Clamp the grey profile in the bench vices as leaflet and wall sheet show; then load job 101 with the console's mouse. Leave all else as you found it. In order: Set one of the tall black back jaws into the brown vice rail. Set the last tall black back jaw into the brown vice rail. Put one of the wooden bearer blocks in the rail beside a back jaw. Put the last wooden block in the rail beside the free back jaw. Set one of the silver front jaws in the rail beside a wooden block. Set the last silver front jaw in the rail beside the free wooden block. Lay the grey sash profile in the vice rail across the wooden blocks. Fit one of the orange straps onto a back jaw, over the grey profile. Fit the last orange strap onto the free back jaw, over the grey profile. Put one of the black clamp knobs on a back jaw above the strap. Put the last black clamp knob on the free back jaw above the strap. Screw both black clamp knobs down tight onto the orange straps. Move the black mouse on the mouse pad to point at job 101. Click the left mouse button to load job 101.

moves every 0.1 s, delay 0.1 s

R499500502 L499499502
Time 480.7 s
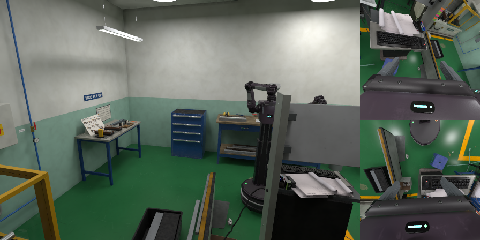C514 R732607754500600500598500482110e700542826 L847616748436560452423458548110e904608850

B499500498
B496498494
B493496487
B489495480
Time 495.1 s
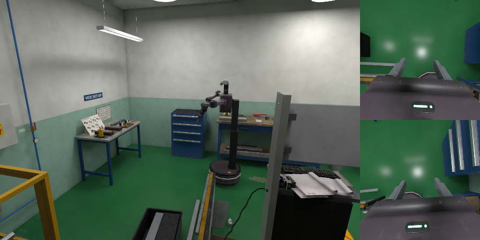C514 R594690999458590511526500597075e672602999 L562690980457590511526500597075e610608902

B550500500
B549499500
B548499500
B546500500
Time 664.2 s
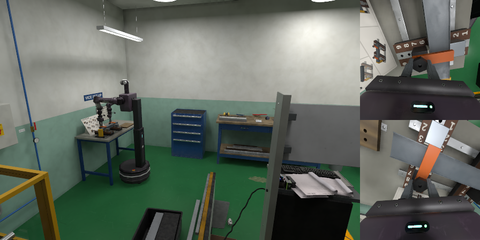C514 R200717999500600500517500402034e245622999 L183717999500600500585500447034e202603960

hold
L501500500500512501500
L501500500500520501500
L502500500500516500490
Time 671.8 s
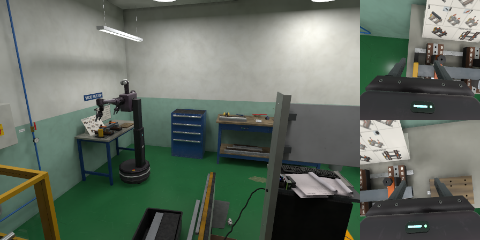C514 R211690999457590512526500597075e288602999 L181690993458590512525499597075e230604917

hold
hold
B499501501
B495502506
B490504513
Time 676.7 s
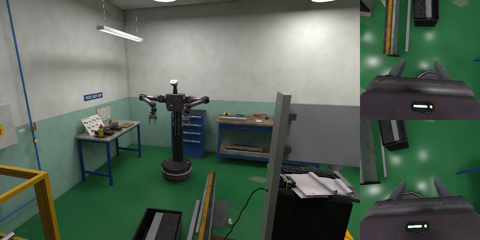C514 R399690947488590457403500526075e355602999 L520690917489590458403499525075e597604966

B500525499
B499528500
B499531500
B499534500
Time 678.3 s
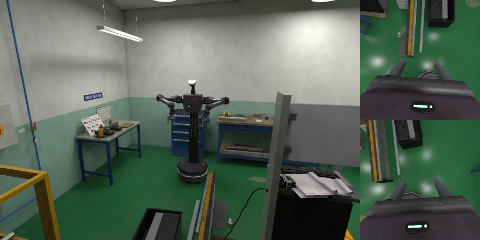C514 R470690931488590457404500526075e426602999 L591690901489590458403499525075e667604950

B498560500
B499561500
B499563500
B498564500
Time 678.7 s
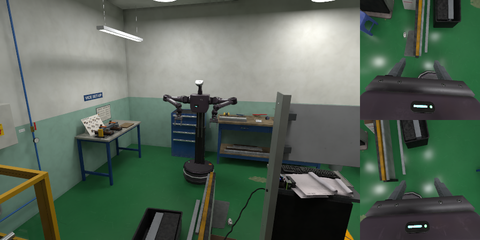C514 R496690926488590457404500526075e452602999 L617690895489590458403499525075e693604944

B498564499
B499565500
B499566500
B499566500
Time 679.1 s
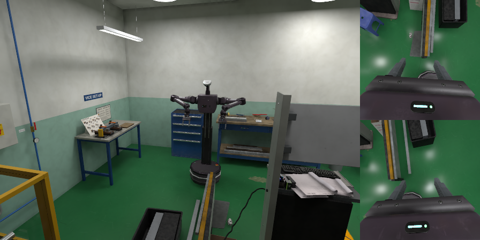C514 R525690919488590457404500526075e480602996 L646690889488590458403499525075e722604937

B498567499
B498567500
B499567500
B499567500
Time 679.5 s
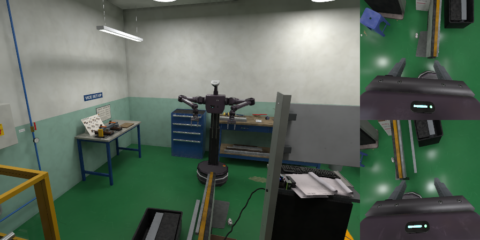C514 R554690913488590457404500527075e510602989 L675690882488590459403499526075e751604931

B498567499
B498566500
B499566500
B499565500
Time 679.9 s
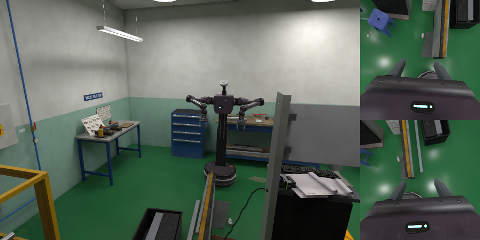C514 R583690906488590457404500527075e539602983 L704690875488590459403499526075e781604924

B498565499
B498564500
B499563500
B499561500
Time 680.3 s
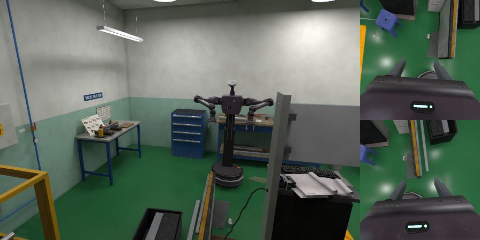C514 R615690899488590457404500527075e575602975 L736690868488590458403499526075e816604916

B499560499
B499559499
B498557500
B498555500
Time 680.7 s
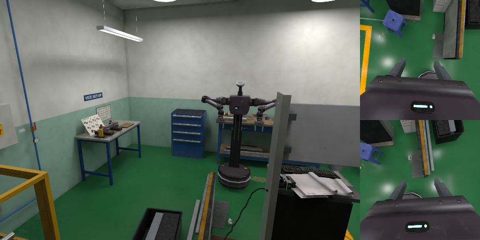C514 R638690894488590457404500527075e594602970 L759690863488590459403499526075e835604911

B499554500
B499553500
B499551500
B499548500
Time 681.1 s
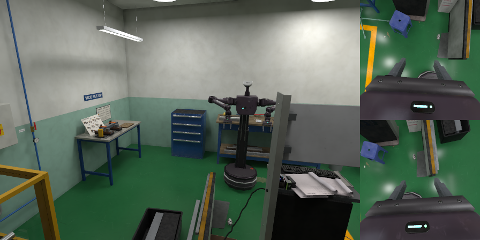C514 R662690889488590457404500527075e618602965 L783690858488590458403499526075e859604906

B499545500
B499544500
B499542499
B499539499
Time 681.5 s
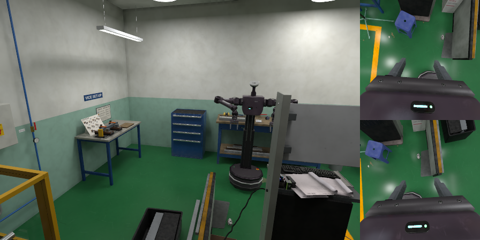C514 R683690884488590457404500527075e638602960 L803690853488590459403499526075e880604901

B499536500
B499534500
B499531500
B499528500
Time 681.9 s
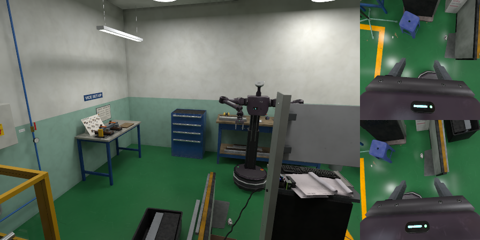C514 R699690880488590457404500527075e655602957 L820690849488590459403499526075e896604897

B500525500
B500523500
B500520500
B499517500
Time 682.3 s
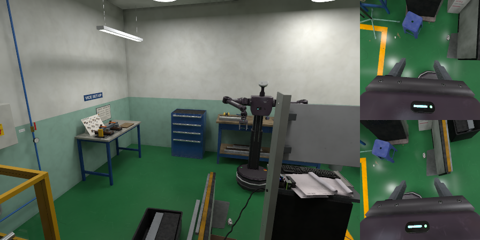C514 R710690878488590457404500527075e666602954 L831690846488590459403499526075e907604895

B499514500
B500511500
B500508500
B500505500
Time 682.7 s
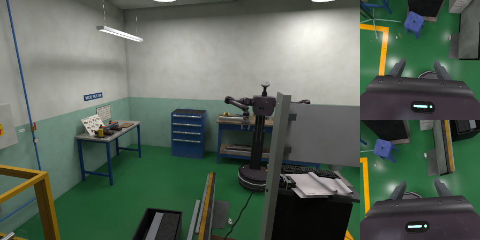C514 R717690876488590457404500527075e672602953 L838690845488590459403499526075e914604893

hold
hold
hold
hold
